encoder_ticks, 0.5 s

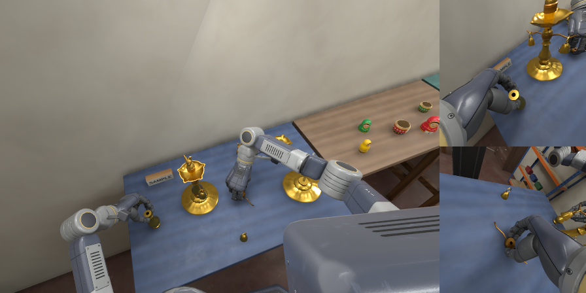R joints 1 64 -64 38 90 -94 -105, 495 15 17, 0 0 -100, -74 67 0, 25, tips 15 26 125, 24 65 126, 6 66 126, -10 40 66, -21 39 59. L joints 82 47 -63 89 76 -82 -17, 458 356 94, -10 -34 -93, -97 26 1, 17, tips 15 -30 125, 24 -61 126, 7 -63 126, -10 -40 66, -21 -39 60. Torso joints 545. Base. Camera 67 128 842, 63 -7 -77, -21 -97 -8
2055,2775,1317,2484,3073,984,853,25,15,26,125,24,65,126,6,66,126,-10,40,66,-21,39,59,2981,2585,1331,3058,2909,1120,1856,17,15,-30,125,24,-61,126,7,-63,126,-10,-40,66,-21,-39,60,545,0,0,2048

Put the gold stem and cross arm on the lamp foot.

2064,2779,1320,2507,3073,975,870,6,18,57,113,22,50,120,5,50,119,-10,40,61,-20,39,55,2981,2594,1338,3070,2914,1109,1870,0,19,-60,112,21,-47,120,6,-48,119,-10,-40,61,-20,-39,55,545,0,0,2048
